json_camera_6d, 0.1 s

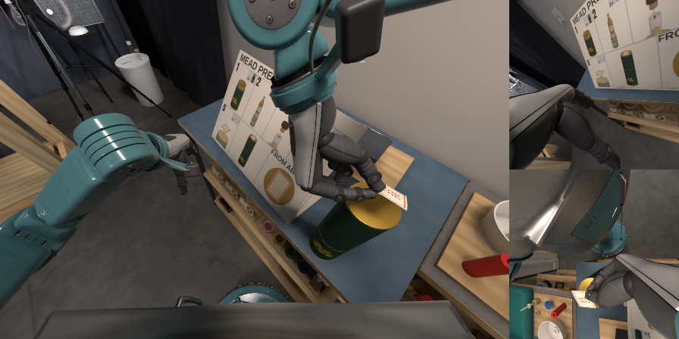R 146 22 231, 90 40 16, -42 72 56, 0, tips 16 43 123, 17 53 124, 7 45 63. L -166 0 461, 0 58 81, 2 81 -58, 96, tips 15 12 123, 21 -106 124, 4 -106 125. Base. Camera 499, 0 -58 -81
{"right": {"position": [0.146, 0.022, 0.231], "rotation": [-0.105, 0.570, -0.815, -0.416, 0.719, 0.556], "gripper": 0.000, "thumb": [0.016, 0.043, 0.123], "index": [0.017, 0.053, 0.124], "middle": [0.007, 0.045, 0.063]}, "left": {"position": [-0.166, 0.000, 0.461], "rotation": [1.000, -0.017, 0.012, 0.020, 0.815, -0.580], "gripper": 0.096, "thumb": [0.015, 0.012, 0.123], "index": [0.021, -0.106, 0.124], "middle": [0.004, -0.106, 0.125]}, "base": [0.000, 0.000, 0.000]}

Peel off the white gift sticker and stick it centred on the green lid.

{"right": {"position": [0.145, 0.022, 0.232], "rotation": [-0.103, 0.565, -0.818, -0.424, 0.719, 0.550], "gripper": 0.000, "thumb": [0.017, 0.052, 0.119], "index": [0.018, 0.045, 0.121], "middle": [0.007, 0.045, 0.064]}, "left": {"position": [-0.166, 0.000, 0.461], "rotation": [1.000, -0.017, 0.012, 0.020, 0.815, -0.580], "gripper": 0.096, "thumb": [0.015, 0.012, 0.123], "index": [0.021, -0.106, 0.124], "middle": [0.004, -0.106, 0.125]}, "base": [0.000, 0.000, 0.000]}
